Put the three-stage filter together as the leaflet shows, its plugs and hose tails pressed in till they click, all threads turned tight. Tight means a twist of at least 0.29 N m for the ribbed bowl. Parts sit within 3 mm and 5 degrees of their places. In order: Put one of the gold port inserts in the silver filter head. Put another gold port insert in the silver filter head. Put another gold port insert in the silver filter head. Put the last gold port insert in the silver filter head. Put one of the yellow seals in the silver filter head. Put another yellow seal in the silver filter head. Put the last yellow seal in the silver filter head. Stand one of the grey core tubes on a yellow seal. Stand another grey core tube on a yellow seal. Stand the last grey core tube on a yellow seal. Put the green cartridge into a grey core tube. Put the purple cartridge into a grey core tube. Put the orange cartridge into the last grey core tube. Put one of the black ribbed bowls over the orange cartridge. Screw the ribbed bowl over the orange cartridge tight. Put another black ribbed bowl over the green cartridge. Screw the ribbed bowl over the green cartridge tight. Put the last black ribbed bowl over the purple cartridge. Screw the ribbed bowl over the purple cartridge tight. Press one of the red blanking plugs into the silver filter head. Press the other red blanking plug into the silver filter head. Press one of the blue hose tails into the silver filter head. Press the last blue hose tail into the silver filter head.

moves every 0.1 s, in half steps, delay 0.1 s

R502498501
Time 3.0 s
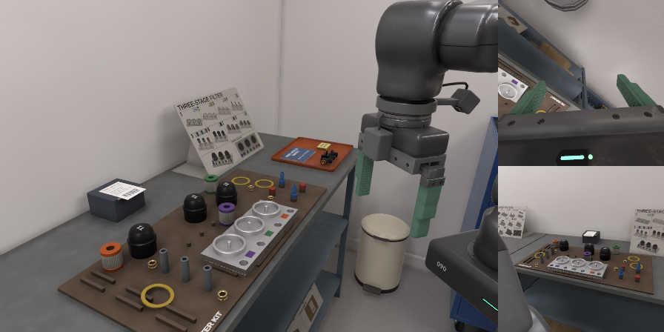C522 R546560362500600500531500405110e624471402

B504500500
B515501500
R498502501 B529502500
B542502500
B551502499
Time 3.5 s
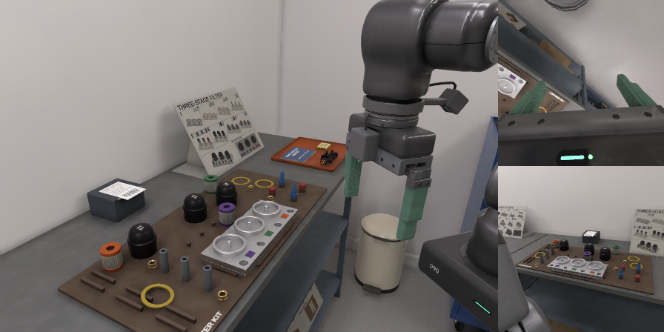C522 R539559359500600500531500405110e619471399

B557503499
B559503500
B557503500
B551502500
B542502499
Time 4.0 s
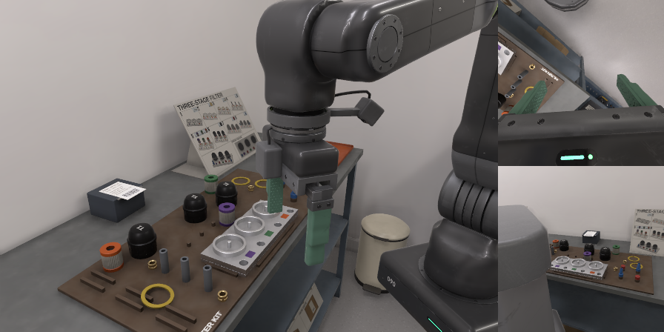C522 R508560348500600500531500405110e590471389

B530501500
B516501500
hold
hold
hold
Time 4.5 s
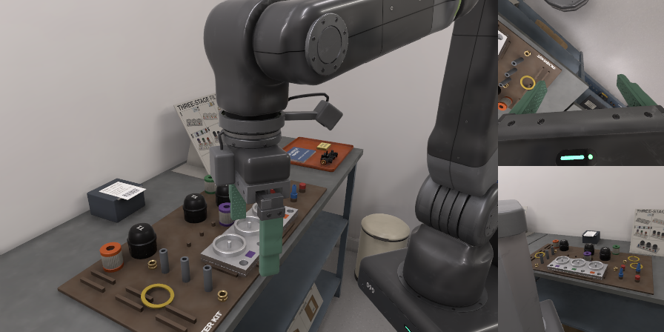C522 R499560344500600500531500405110e577471384

hold
hold
hold
hold
R498482516500510500460
R492472535500520500460
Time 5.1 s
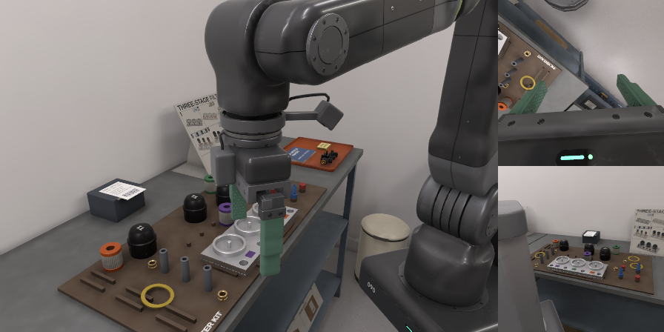C522 R498560344500600500531500405110e577471384

R482486565500530500460
R475508590500538500500
R471524604500540500460
R471532604500542500460
R469534603502542501463
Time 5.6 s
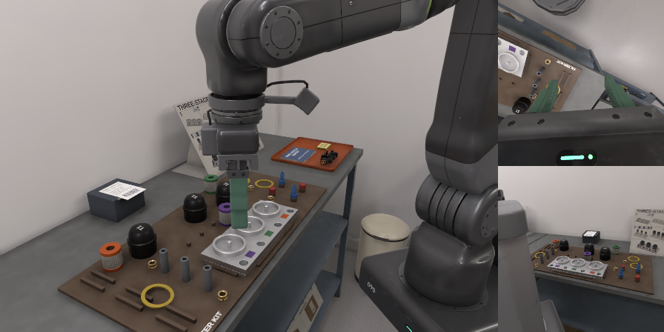C522 R493559364501600500501500400070e577470389

R469536602502542501500
R472542598501542502500
R475548590501540502500
R484550564502534501500
R490546535502524501500
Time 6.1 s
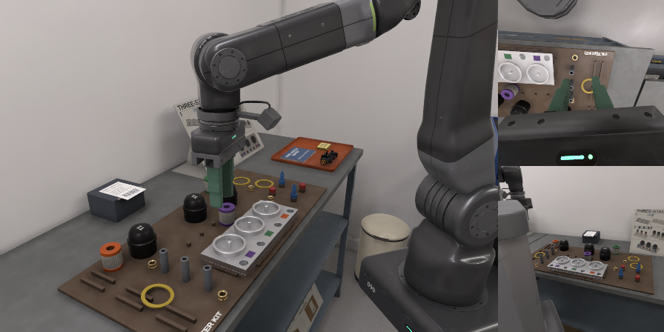C522 R485570391500600499462500407033e569472393

R497528512502512501500
R501508502
hold
hold
hold
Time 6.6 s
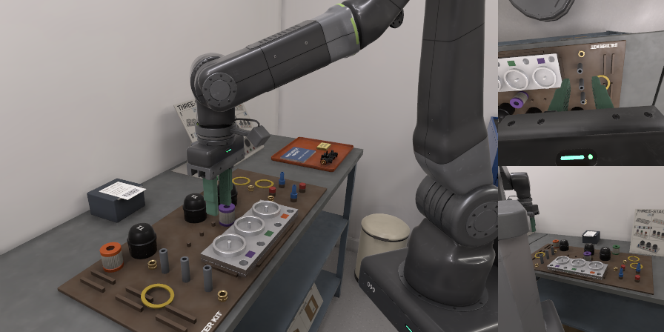C522 R484577395500600500452500412033e564473393

hold
hold
R502498499
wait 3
R502520501
R502544501
R502572501
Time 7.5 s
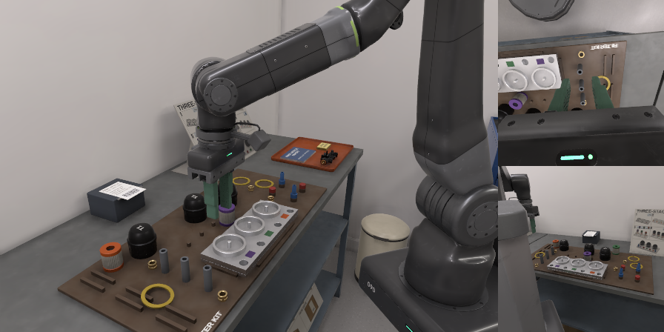C522 R484580395500600500452500412033e564473393

R502594499
R502606499
R502608501
R502606501
R502602501
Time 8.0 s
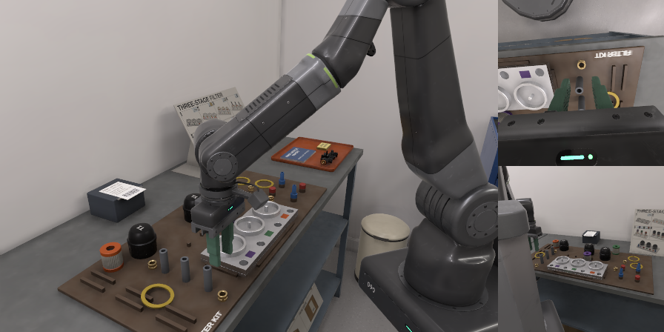C522 R484607395501600500452501412033e548480390

R502582501
R502558501
R502528499
R502506499
hold
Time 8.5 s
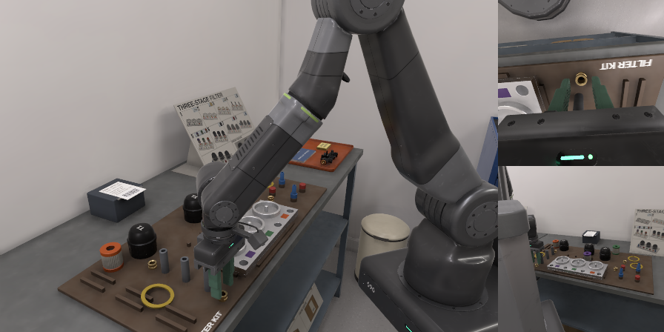C522 R484624395500600500452500412033e535488388

hold
R500512500
R499522502
R499518502
R502508501
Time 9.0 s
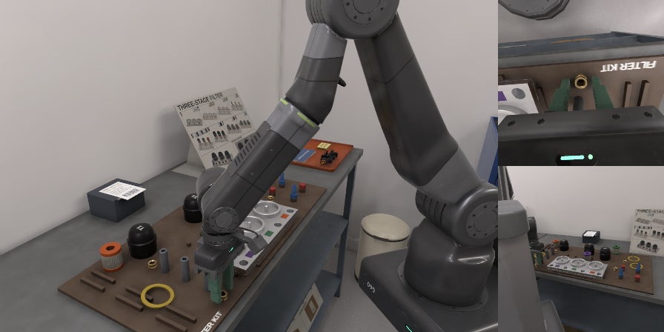C522 R483627395500600500452500412033e533490387

hold
hold
R502500501499500502477
hold
hold
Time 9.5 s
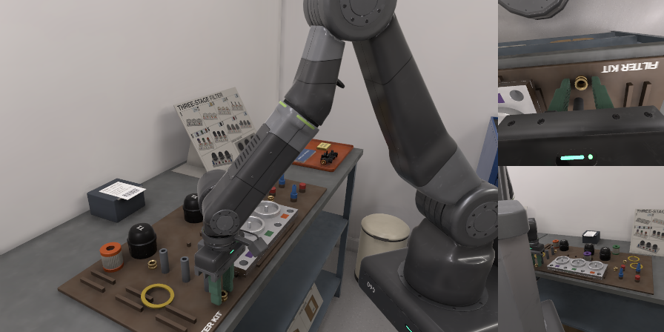C522 R483628395499600500452500412033e532491387

hold
hold
R502498499
hold
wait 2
R501478502
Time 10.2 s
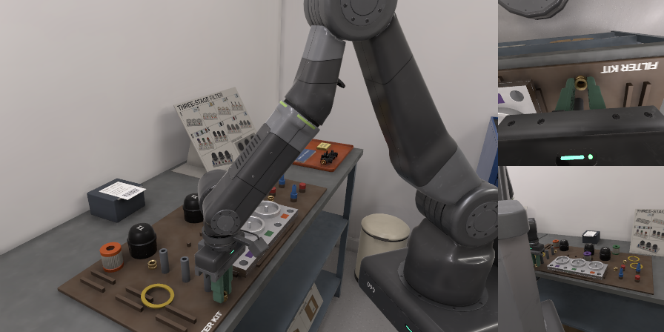C522 R483628395499600500452500412019e532490387

R506460510501500502500
R519454536505500512500
R534462566510500517500
R542472580513500520500
R540486580513500520500
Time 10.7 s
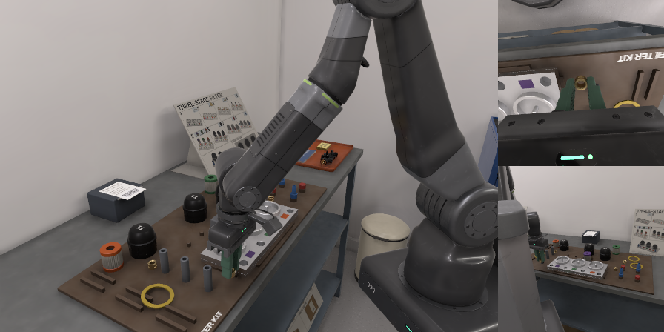C522 R488619405490599505452500412019e541484391

R530502563510500517500
R520514539507500512500
R510512517
hold
R502500501
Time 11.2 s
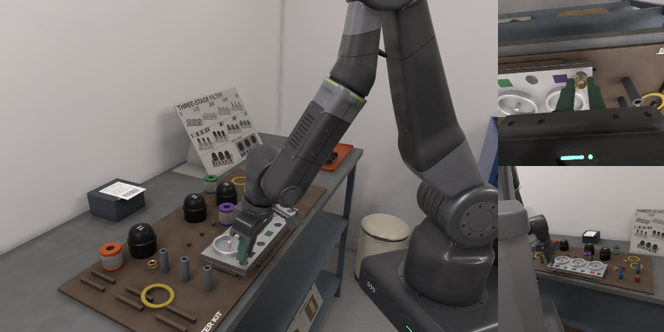C522 R494620417479597511452500412019e546481397

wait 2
R500504500
R500508500
R502510499
R504508499
R504506499
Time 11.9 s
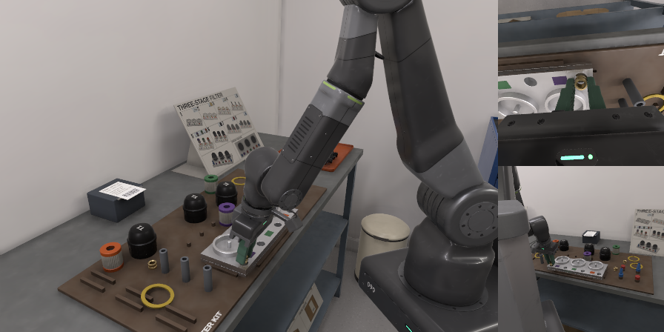C522 R494622417479597511452500412019e544482397

hold
R502504501496502491500
R502506501489502478500
R502508501485500473500
R502504501485498473500
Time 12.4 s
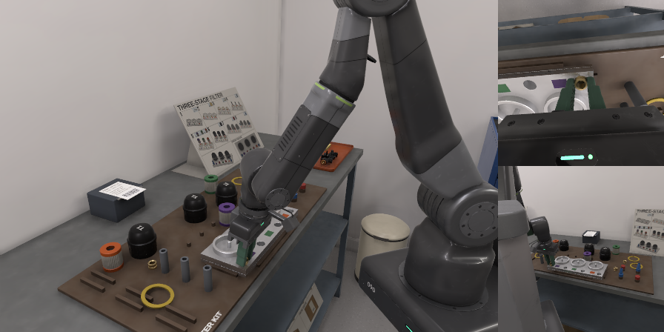C522 R494623417487599508451500413019e541483398

R502500499490500483500
hold
hold
R502498499500500500512
hold
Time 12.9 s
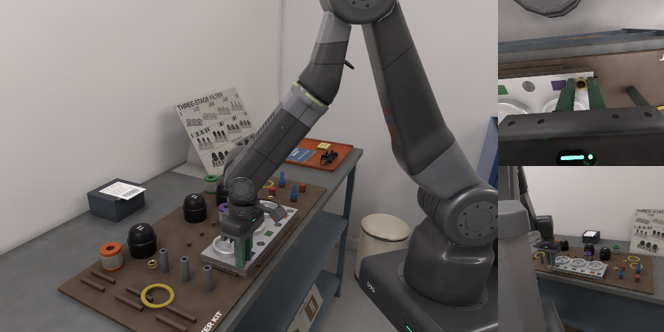C522 R494624417500600500451500413019e538485400

hold
hold
R500494500
R500470500
R496440501
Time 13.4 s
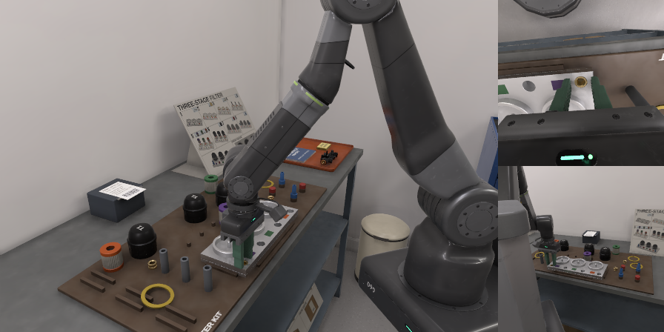C522 R494623417500600500451500413031e538485400

R483410501
R464396502500500500503
R432412504
R403442504
R384480505
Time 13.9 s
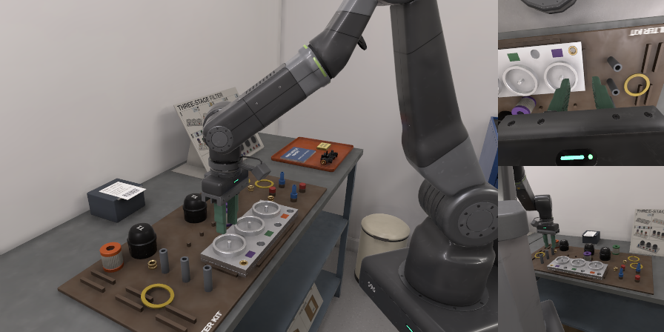C522 R482600418499600500451500413034e550479400

R380510506
R382534506
R388550506
R403572504
R424586504
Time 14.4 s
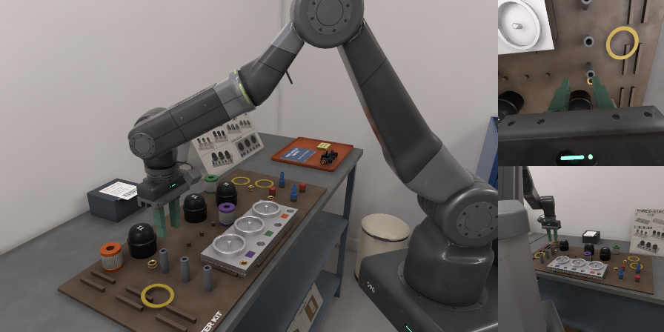C522 R450607420500600500451500413034e527494401

R454584502
R481568501
R496538499
hold
hold
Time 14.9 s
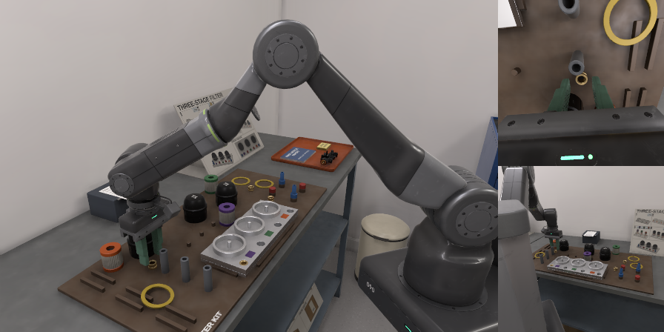C522 R441624420500600500451500413034e512509402

hold
R501512498
R501522498
R502518499
R502508499
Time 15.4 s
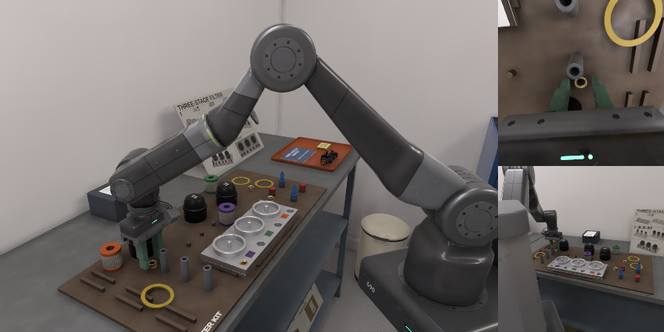C522 R441627420500600500451500413034e511510402

R502502499
hold
R502498499500500500476
hold
hold
hold
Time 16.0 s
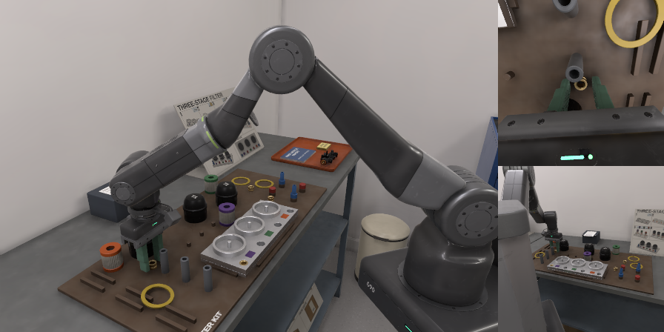C522 R441628420500600500451500413032e511511402

hold
hold
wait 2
R504474501
R508450508501500502500
R526438532503500505500
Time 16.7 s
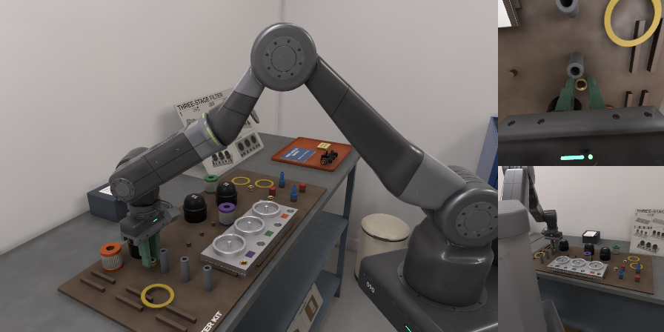C522 R441624421499600500451500413019e512510402

R548440557504500507500
R567454571504500507500
R581472573504500507500
R590484563504500507500
R598488550506500508500
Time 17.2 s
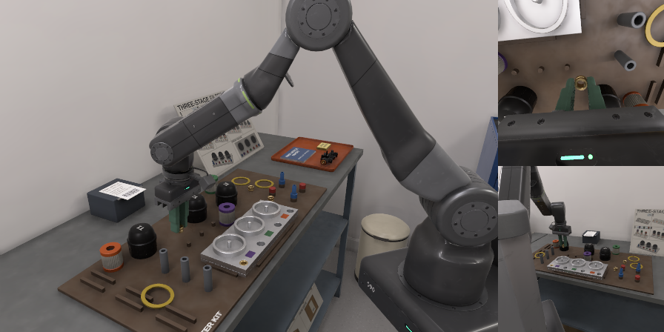C522 R457613437492600503451499413019e526495408

R605490532506500508500
R612492517506500508500
R613494498505500505500
R611498483505500505500
R604512471504500507500
